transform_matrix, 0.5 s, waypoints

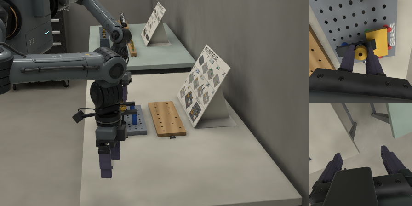R 401 -355 200, 0 0 -100, 0 -100 0, 94. L 249 463 88, 0 0 -100, -99 15 0, 29. Base. Camera 685 -1424 793, -14 92 -35, 99 14 -2
right matrix: 1.000 -0.001 0.000 0.401 -0.001 -1.000 0.000 -0.355 0.000 0.000 -1.000 0.200; gripper: 0.094
left matrix: -0.153 -0.988 0.002 0.249 -0.988 0.153 -0.001 0.463 0.001 -0.002 -1.000 0.088; gripper: 0.029
base: 0.000 0.000 0.000

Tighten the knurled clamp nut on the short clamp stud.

left matrix: -0.156 -0.988 0.002 0.249 -0.988 0.156 -0.001 0.463 0.001 -0.002 -1.000 0.088; gripper: 0.042
